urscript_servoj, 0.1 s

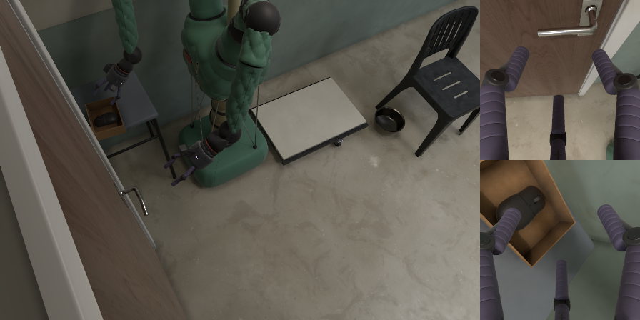R joints -7 35 52 84 31 -41 57, 586 -66 902, 70 -1 -71, 71 -2 70, 83. L joints 52 12 17 105 98 35 57, 507 545 1119, 85 -2 -53, 20 -91 35, 71. Torso joints 351. Camera 634 1074 2230, -28 -38 -88, -86 50 6
servoj([-0.1217, 0.6163, 0.9086, 1.4719, 0.5375, -0.7196, 1.0021]) # right
rq_move(46) # right
servoj([0.9154, 0.2113, 0.2972, 1.8289, 1.7179, 0.6156, 0.9931]) # left
rq_move(78) # left
set_torso([0.351])

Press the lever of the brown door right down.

servoj([-0.1142, 0.4970, 0.9564, 1.5901, 0.4200, -0.7893, 1.0595]) # right
servoj([0.8156, 0.3592, 0.2618, 1.7022, 1.7185, 0.4643, 1.1362]) # left
set_torso([0.354])
